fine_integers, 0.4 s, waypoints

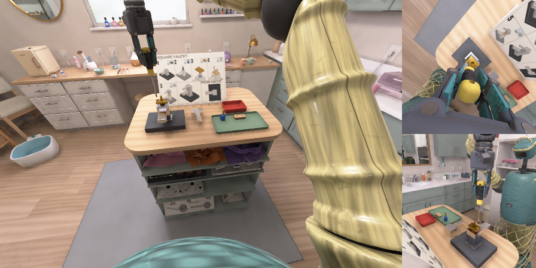R 767 156 318, -1 0 -100, 56 -83 -1, 31. Base. Camera 132 -34 462, 76 -2 -65, -4 -100 -2
76727,15608,31779,-29968,-9223,82,3056,0,0,0

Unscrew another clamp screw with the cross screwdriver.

76939,15634,31842,-31092,4531,73,0,0,10,-4
